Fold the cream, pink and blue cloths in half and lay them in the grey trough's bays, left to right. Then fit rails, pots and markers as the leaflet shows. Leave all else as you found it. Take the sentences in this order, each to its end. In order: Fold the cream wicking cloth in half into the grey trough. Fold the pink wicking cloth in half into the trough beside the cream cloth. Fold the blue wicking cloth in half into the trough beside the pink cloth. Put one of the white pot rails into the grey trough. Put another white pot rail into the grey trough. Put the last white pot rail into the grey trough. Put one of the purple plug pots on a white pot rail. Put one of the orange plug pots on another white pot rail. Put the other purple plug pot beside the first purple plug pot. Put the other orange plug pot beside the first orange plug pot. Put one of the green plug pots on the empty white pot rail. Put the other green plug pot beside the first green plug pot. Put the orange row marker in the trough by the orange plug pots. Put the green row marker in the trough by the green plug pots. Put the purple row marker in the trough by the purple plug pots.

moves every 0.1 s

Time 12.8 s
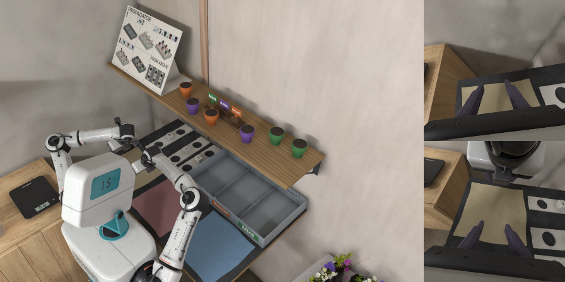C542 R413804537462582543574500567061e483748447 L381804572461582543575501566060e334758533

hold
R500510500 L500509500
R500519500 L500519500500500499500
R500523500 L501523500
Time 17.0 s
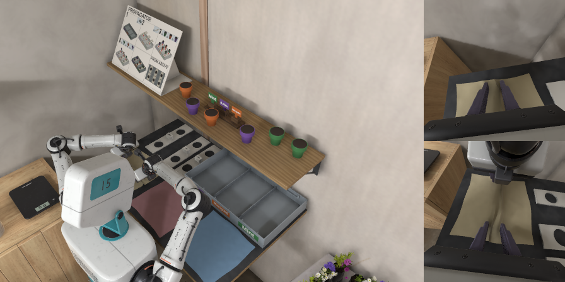C542 R413816537462582543575500566033e485752449 L382815572462582543575499566033e333762534

R501502501 L499504501499500500500
hold
R501502501499500500493 L499503501499500500493
hold
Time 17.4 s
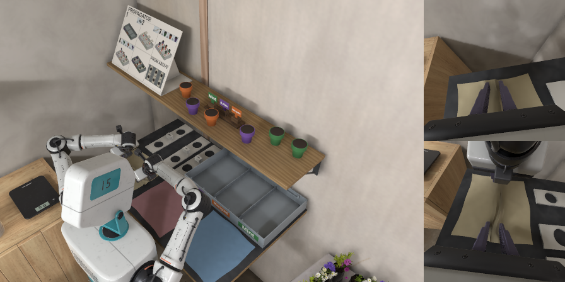C542 R413816537462582543575500566026e485752449 L382815572462582543575500566026e333762534

R500502501500500499500
hold
R500502500500500500493 L500503500500500500493
hold
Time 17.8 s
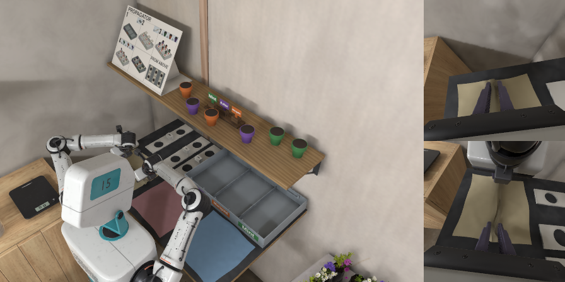C542 R413816537462582543575500567019e485752449 L382815572462582543575499566019e333762534

hold
hold
R501502501500500499493 L499503500499500500493
hold
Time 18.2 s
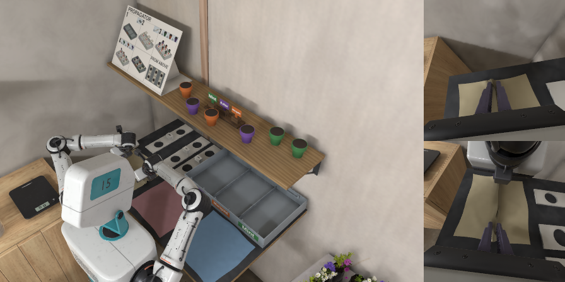C542 R413816537462582543575499567013e485752449 L382815572462582543575500566013e333762534

hold
hold
R500502500499500500496 L500503501500500500495
hold
hold
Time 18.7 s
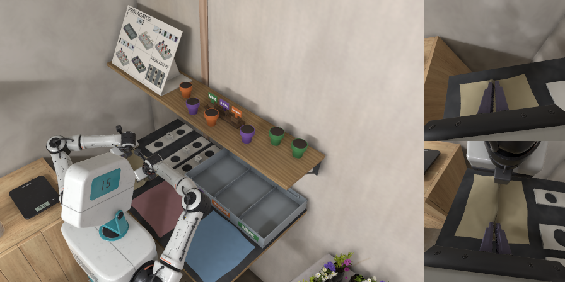C542 R413816537462582543575500567007e485752449 L382815572462582543575499566006e333763534

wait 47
R500502500500500500495 L499503500499500500495
hold
hold
L500503501500500500500
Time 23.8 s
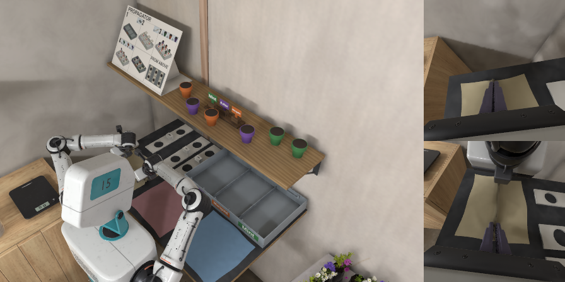C542 R413816537462582543575500567007e485752449 L382815572462582543575500566002e333763534

hold
hold
hold
hold
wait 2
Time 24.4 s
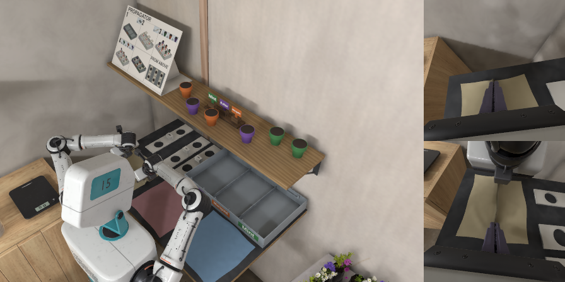C542 R413816537462582543575499567002e485752449 L382815572462582543575500566002e333762534

R500498500 L500500501
R500494500499500500500 L499496501
R500490500499500500500 L499493501
R500488500 L500490500
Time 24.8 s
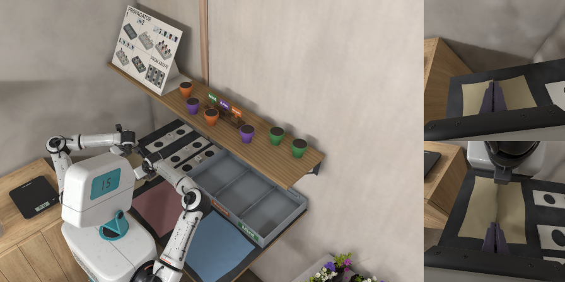C542 R413813537462582543575500567002e484751448 L382813572462582543575500566002e332762534

R501484499500501500500 L502485500501500499500
R502479497 L504479500502501498500e499492497
R503476497500502500500 L504476499503502497500e498491496
R503476497 L504476499503502497500e497493496
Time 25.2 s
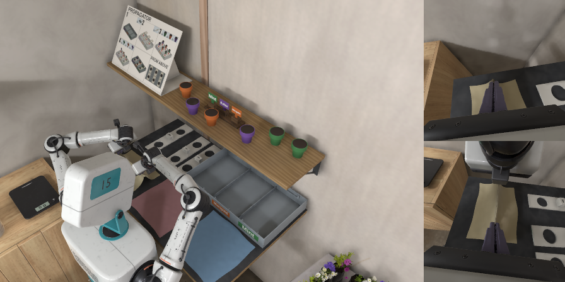C542 R414804536463582544576500565002e484747446 L383804572466582546576495565002e332759533

R502477497499502500500 L504477499503501497500e498493496
R503477497499502500500 L505476499503501496500
R503476497500502500500 L505475499503502496500
R502476497500502500500 L504476500503502497500
